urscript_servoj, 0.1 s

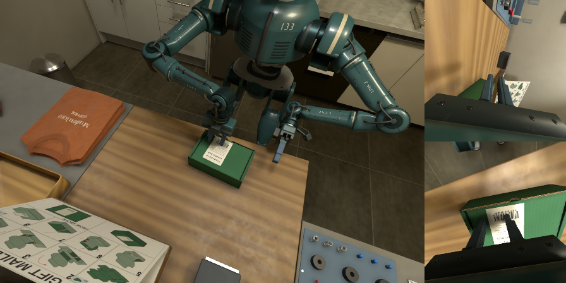R joints 76 21 -87 102 71 -89 79, 428 -25 881, 11 1 -99, -4 100 0, 40. L joints 62 57 -117 137 -32 -89 19, 404 209 891, 95 4 -30, 30 0 95, 11. Torso joints 385. Base. Camera 872 135 1594, -51 -20 -84, -44 90 5
servoj([1.3314, 0.3582, -1.5242, 1.7763, 1.2407, -1.5562, 1.3739]) # right
rq_move(162) # right
servoj([1.0845, 0.9986, -2.0476, 2.3950, -0.5578, -1.5550, 0.3343]) # left
rq_move(230) # left
set_torso([0.385])
set_base([0.000, 0.000, 0.0000])

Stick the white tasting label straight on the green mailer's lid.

servoj([1.3440, 0.3421, -1.5110, 1.7876, 1.2513, -1.5845, 1.4187]) # right
set_base([0.000, 0.000, -0.0001])
